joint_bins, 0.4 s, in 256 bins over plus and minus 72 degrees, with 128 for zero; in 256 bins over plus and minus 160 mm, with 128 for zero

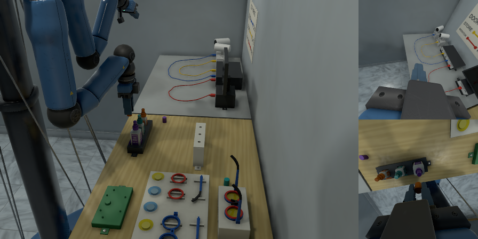R joints -50 -8 122 0 -114 67, 266 4 175, 0 -1 -100, -30 -96 1, 19. L joints 52 3 142 0 -91 0, 354 571 420, 49 65 -58, 80 -61 0, 0. Torso joints 807. Base. Camera 249 -1133 766, 16 85 -49, 98 -19 0

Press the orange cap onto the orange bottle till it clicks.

122 153 103 128 128 134 30 128 128 128 128 128 128 0 128 128 128 128
